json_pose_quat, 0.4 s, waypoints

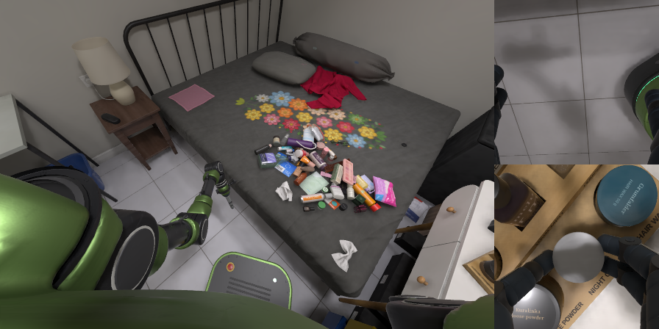R 259 -818 321, -9 -37 -93, -97 22 0, 36, tips 0 -26 145, 12 27 146, -12 27 146. L 483 246 -7, 5 0 -100, -69 -73 -3, 126, tips 0 75 145, 12 -74 147, -12 -74 147. Base. Camera 102 16 947, 55 14 -82, 25 -97 0
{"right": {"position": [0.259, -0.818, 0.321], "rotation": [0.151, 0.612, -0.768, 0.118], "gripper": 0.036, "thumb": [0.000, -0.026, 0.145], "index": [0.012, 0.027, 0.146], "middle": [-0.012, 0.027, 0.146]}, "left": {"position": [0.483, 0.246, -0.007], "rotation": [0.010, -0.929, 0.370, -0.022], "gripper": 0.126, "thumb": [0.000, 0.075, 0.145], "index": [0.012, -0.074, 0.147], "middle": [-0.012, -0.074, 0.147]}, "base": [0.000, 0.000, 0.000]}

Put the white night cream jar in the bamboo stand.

{"right": {"position": [0.261, -0.818, 0.304], "rotation": [0.138, 0.613, -0.770, 0.109], "gripper": 0.022, "thumb": [0.000, -0.008, 0.139], "index": [0.012, 0.013, 0.142], "middle": [-0.012, 0.011, 0.142]}, "left": {"rotation": [0.010, -0.929, 0.370, -0.023]}}
